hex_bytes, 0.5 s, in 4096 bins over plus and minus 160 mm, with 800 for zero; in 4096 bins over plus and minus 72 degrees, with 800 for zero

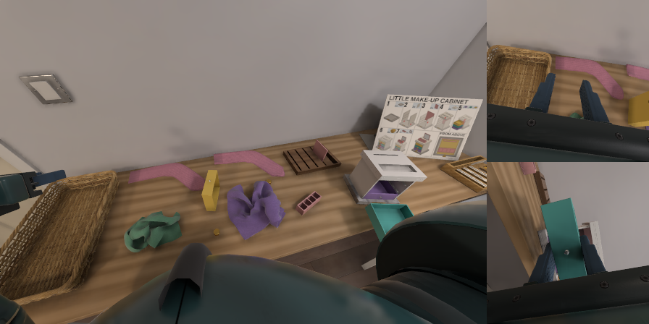R 486 511 199, -25 -9 96, -2 -99 -10, 36. L -455 286 247, -13 55 82, 99 0 16, 38. Base. Head -15 44. Camera 587, 0 69 72, 100 0 0

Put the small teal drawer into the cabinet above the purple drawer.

800800800800800800FE4800800800800800800A835D8526801800800
